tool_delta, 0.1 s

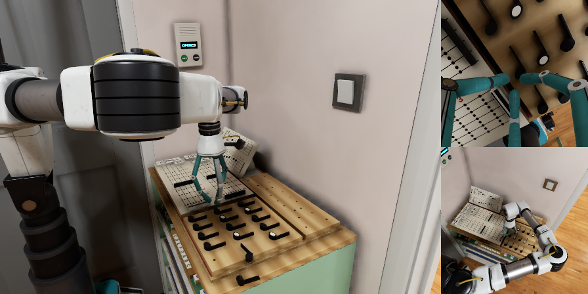R -38 404 672, 0 100 -1, -61 -1 -79, 17, tips 0 -15 200, 13 8 199, -13 8 200. Base. Camera 1249, -2 34 94, 100 5 0

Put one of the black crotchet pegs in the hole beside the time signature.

R516497501500499431499t500500500i500500500m500500500 B500500500
